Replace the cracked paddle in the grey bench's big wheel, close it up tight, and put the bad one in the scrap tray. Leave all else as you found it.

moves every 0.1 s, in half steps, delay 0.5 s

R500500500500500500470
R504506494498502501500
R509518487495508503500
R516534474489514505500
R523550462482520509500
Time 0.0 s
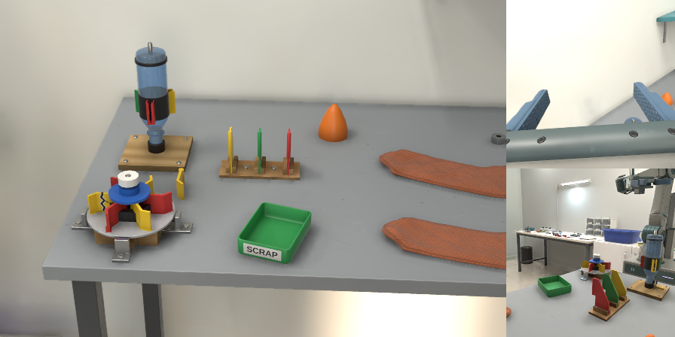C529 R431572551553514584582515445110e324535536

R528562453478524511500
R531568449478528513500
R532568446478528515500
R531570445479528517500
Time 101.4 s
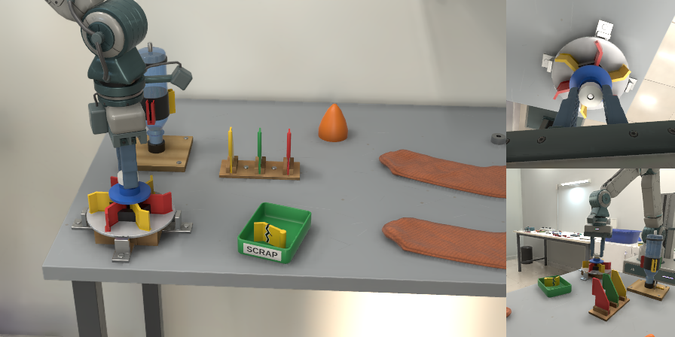C529 R455648503501600500531500405029e386539527

hold
hold
R500500500500452500500
R500500500500406500500
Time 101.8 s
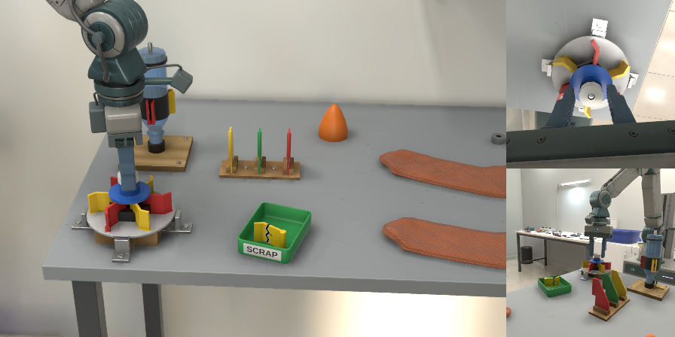C529 R455648503500600499520499402041e386540527

R499500498500388500500
R500500500500388500500
R500500500501388502500
R500500500501386502500
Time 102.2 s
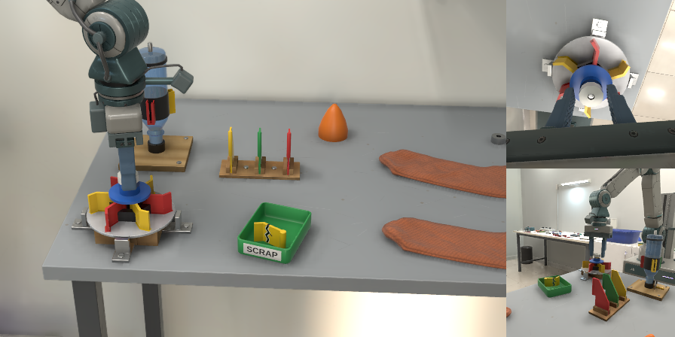C529 R455648503500600500520500402041e386540527

R500500500500386500500
R500500500500388500500
R500500500500388500500e494500479
R500500500501386502500
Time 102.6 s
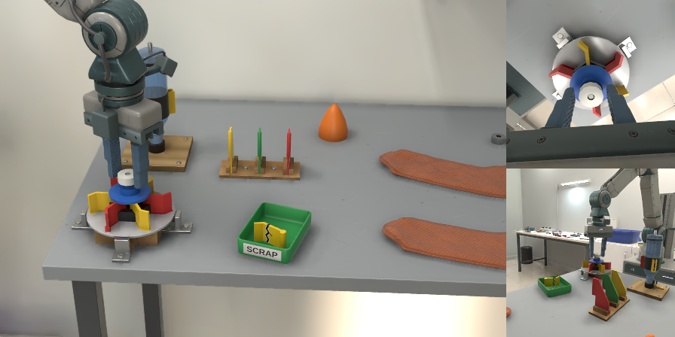C529 R455648503500600500587500450041e385539524

R499500498501386502500
R500500500500386500500
R500500500500388500500
R500500500500388500500
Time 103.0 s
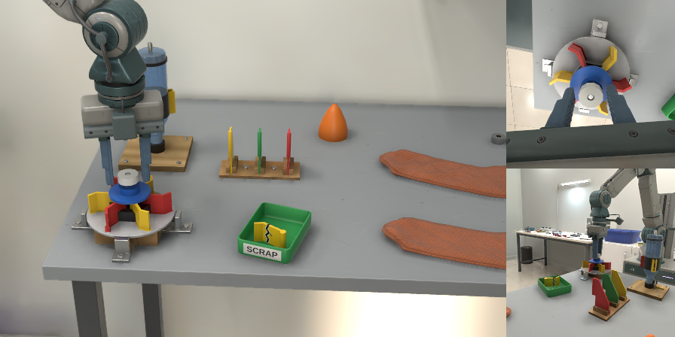C529 R455648503500600500595500530041e385539521

R500500500501386502500
R498500501501386502500
R500500500500388500500
R500500500500388500500e494504474
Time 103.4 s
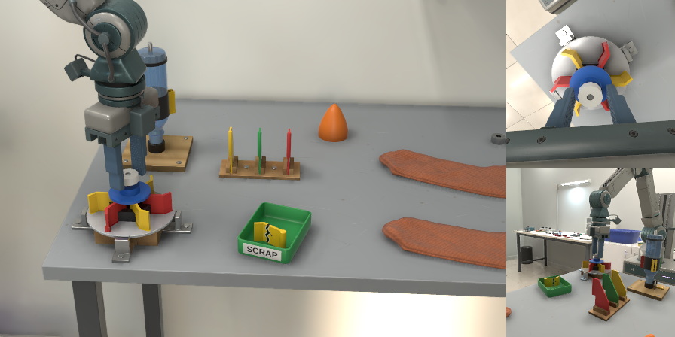C529 R455648503500600500541500591041e383540517

R500500500500386500500
R499500498500386500500
R500500500500386500500
R500500500500388500500
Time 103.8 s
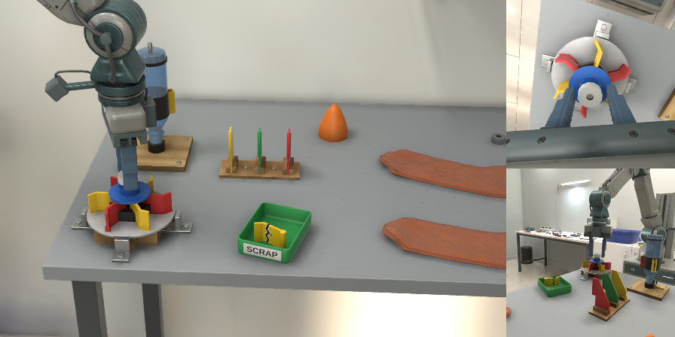C529 R455648503500600500460500592041e383540514

R500500500500388500500
R500500500498386501500
R500500500499386503500e494512465
R500500500501396502500
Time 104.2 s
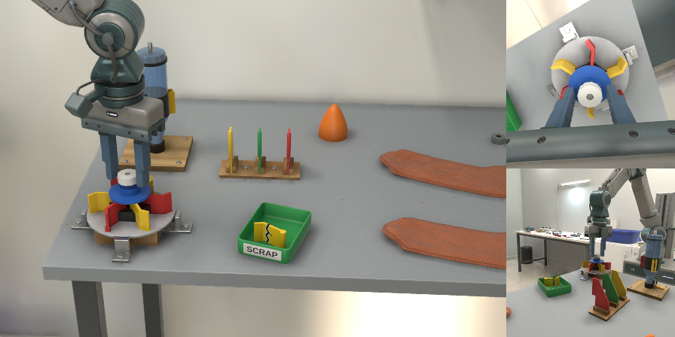C529 R455648503500600500405500532041e381541508

R499500498502434499500
hold
R500500500500496500500
R500500500500500500460
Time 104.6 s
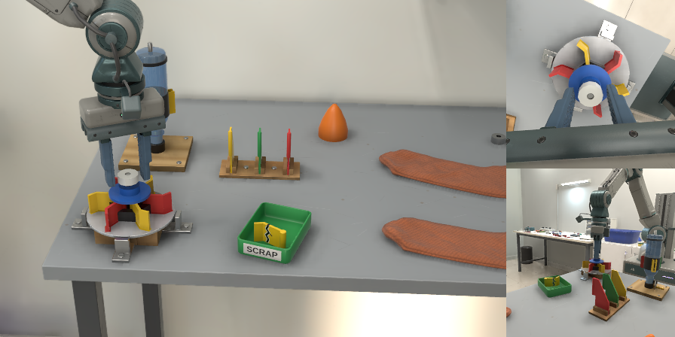C529 R455648503500600499413500451041e380542503

R500500500
hold
hold
hold
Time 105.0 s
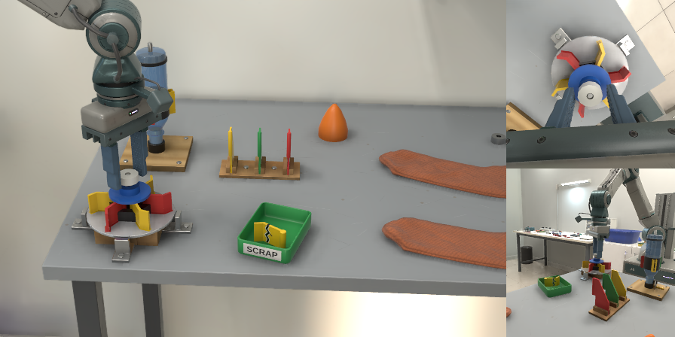C529 R455648503500600500439500421041e379544498

hold
R500500500500546500500
R500500500500592500500
R500500500500612500500
R500500500500614500500
R500500500500614500500
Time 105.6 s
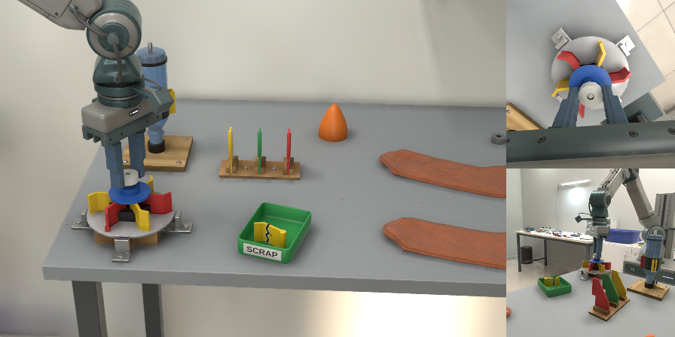C529 R455648503500600500439500421029e379544498

R498500501500612500500
R498500501499612498500
R498500501499614498500
R500500500500614500500
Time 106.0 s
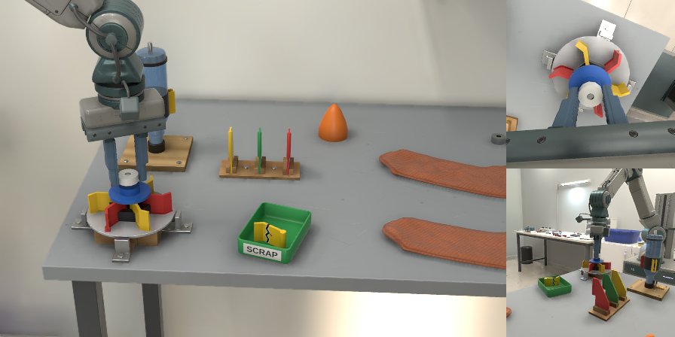C529 R455648503500600500407500463029e380542503

R500500500500612500500
R500500500498612501500
R498500501498614501500
R498500501500614500500
